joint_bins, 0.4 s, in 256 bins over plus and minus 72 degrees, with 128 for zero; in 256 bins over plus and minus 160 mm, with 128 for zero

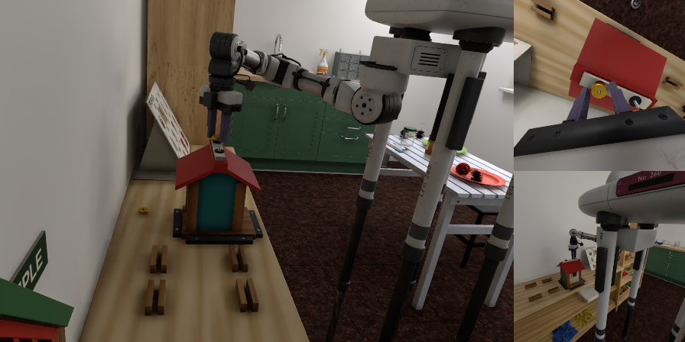R joints 60 93 -75 117 -80 101 -159, 663 -12 245, 1 1 -100, -60 80 0, 36. Torso joints 681. Base. Camera 772 977 528, -21 -91 -35, -98 18 11

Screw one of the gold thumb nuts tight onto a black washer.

128 128 128 128 128 128 128 1 128 128 128 128
